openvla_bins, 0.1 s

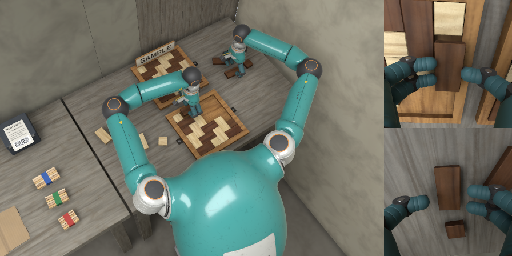R 184 -261 1724, -5 47 88, -49 -78 38, 44, tips 0 -31 130, 12 30 131, -12 30 131. L -12 -79 1611, -5 46 89, -56 -75 36, 28, tips 0 24 130, 12 -21 131, -12 -21 131. Base. Camera 1423, 5 -47 -88

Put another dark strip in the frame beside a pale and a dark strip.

128 128 128 128 128 128 90 128 128 128 128 128 128 128 128 128 128 129 129 131 126 129 27 128 128 128 128 128 128 128 128 128 128 128 128
